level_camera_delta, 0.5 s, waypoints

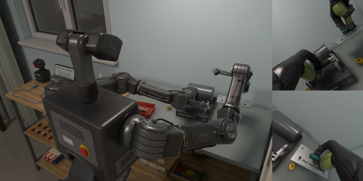R 440 682 1019, 0 100 0, 46 0 89, 8, tips 15 35 124, 25 57 126, 9 58 125, -10 40 60, -19 35 60. L 252 721 1061, 23 87 44, -41 50 -77, 13, tips 15 -32 124, 23 -61 125, 5 -60 125, -10 -43 56, -20 -38 56. Base. Camera 814, -3 51 86, 100 6 0

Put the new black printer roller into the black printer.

R500499500500500500492t503529487i497486495m497485492r500500499l501501500 L501507504500505500487t503475491i498512496m501512495r500500500l501500500 B500500500
